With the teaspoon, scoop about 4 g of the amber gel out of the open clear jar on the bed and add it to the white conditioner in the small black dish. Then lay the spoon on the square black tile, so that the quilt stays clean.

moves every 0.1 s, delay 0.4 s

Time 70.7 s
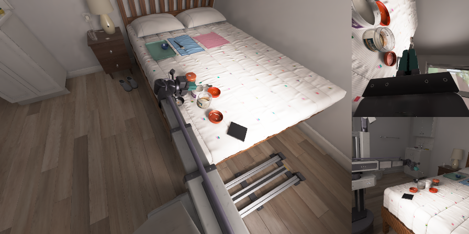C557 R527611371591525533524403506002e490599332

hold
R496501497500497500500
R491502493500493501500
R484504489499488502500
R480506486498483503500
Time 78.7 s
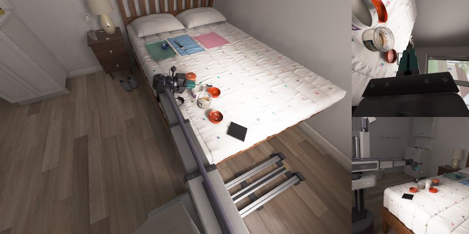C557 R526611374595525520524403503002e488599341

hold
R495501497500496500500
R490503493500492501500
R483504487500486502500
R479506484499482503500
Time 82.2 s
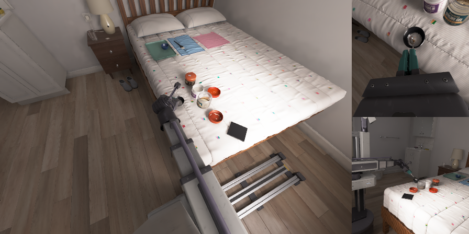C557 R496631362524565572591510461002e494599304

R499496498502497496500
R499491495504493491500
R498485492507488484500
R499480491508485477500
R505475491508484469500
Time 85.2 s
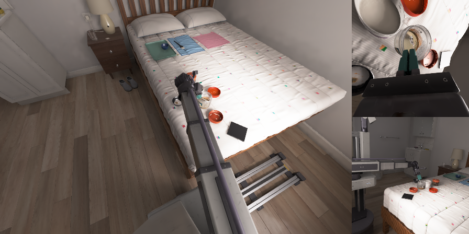C557 R538636377561577519579443476002e513599342

R466433501500499452500
R470431501502500454500
R481450501502500468500
R491475500
hold
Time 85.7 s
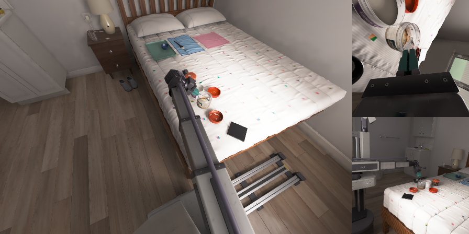C557 R532626377582557507557418502002e502599349

hold
hold
hold
hold
hold
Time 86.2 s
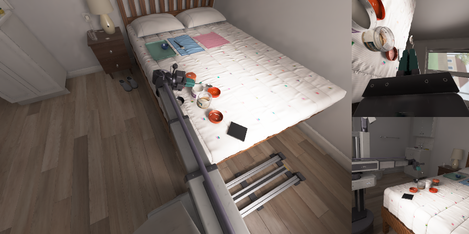C557 R526611377597524508525403500002e486599349

hold
hold
R496501497500497500500
R490502493500492501500
R484503488500487502500
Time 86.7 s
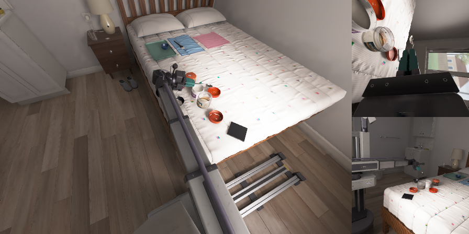C557 R526611377597524508524403500002e486599349

R479505485500482503500
R476506481499478504500
R474507478499474504500
R474508477498472505500
R475508478498472505500
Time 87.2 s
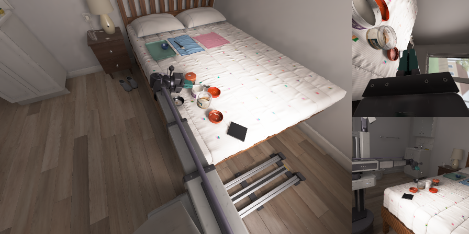C557 R522611375595526516526403502002e484599343

R478508480497472504500
R480508482497472504500
R482509484497471504500
R483509485496471504500
R485510488495472504500
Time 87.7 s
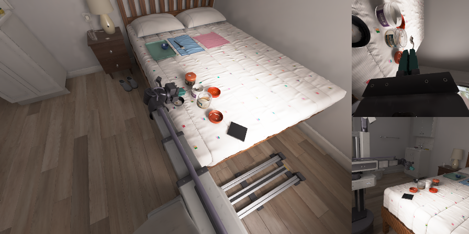C557 R509615364577533555528406517002e482599317

R486511490494472504500
R487512493493472504500
R489512496493474504500
R493514500492483505500
R498516504490494508500
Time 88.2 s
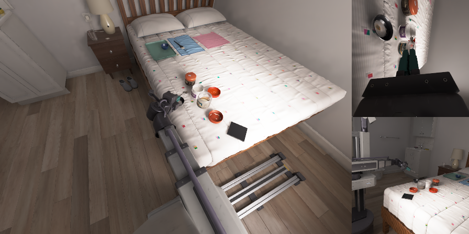C557 R501619357543541580522409535002e490599297

R500518507490506515500
R500518508492515523500
R498515509495526532500
R497512509499534539500
R497507508504540543500
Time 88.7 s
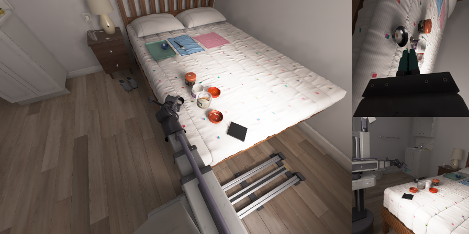C557 R498625357516554582519416552002e499599292

R497503506508543545500
R498500504511543543500
R499499503512542541500
R500498502512538538500
R500498502511533532500
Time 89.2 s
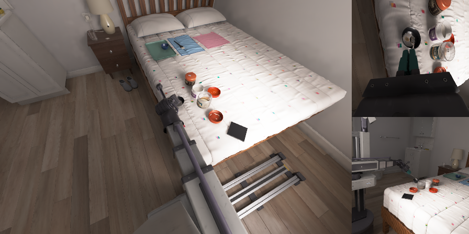C557 R497631360518566573581448527002e498599301

R500499501507520520500
R500500501503509509500
R500500500
hold
hold
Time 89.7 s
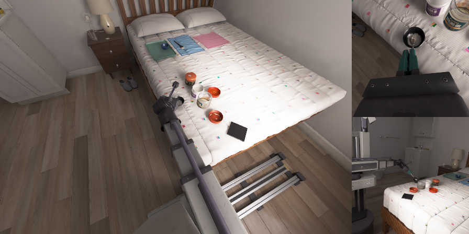C557 R496630362523565573593506465002e495599303

hold
hold
hold
hold
R500495498503497496500
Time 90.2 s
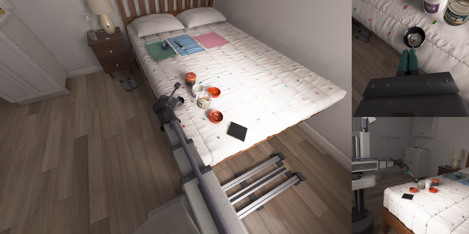C557 R496630362523565573592510462002e495599303

R499490495505494491500
R497483491508490485500
R497478489510486479500
R502476487509483471500
R508478486505482465500
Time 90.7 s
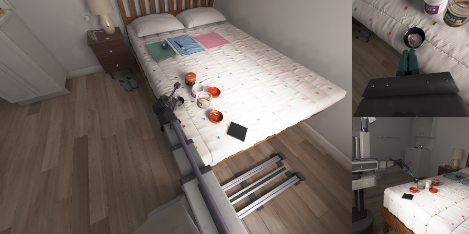C557 R496629361523563574593509464002e495599303

R512482485500485460500
R517485485496489458500
R526490482492492457500
R535494480488494458500
R541496478484495459500
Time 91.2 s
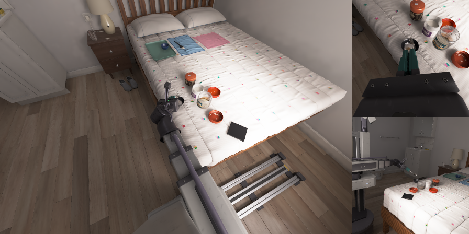C557 R497620356526544586595471487002e495599292

R543498478482495460500
R546500478481497464500
R550501477481501469500
R558501475486511481500
R565500474494519492500
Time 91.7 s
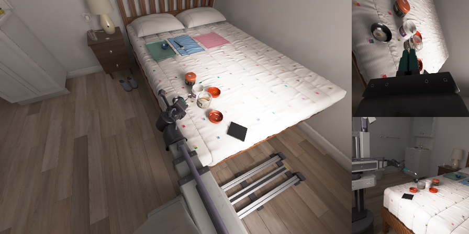C557 R509617348540536584560420506002e500599284

R571500474499524499500
R573500475500526500500
R572500477500526500500
R571500478500525500500
R564500481500522500500
